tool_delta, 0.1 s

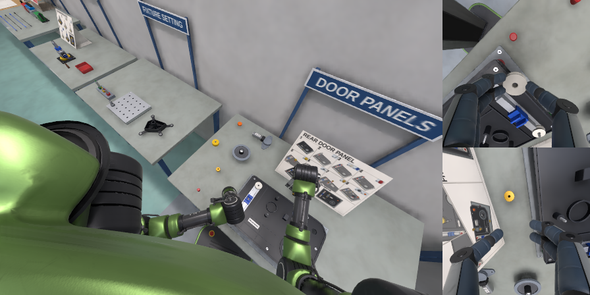R 376 797 285, 0 100 0, -72 0 -69, 43, tips 0 -31 145, 12 30 147, -12 30 146. L 37 827 186, 0 100 1, -9 -1 100, 31, tips 0 24 145, 12 -25 147, -12 -24 146. Base. Camera 930, 0 85 53, 100 0 0

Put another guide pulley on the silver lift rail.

R500500500500500500501t500499500i500500500m500500500 L464451482501500503485t500480493i500518494m500517495
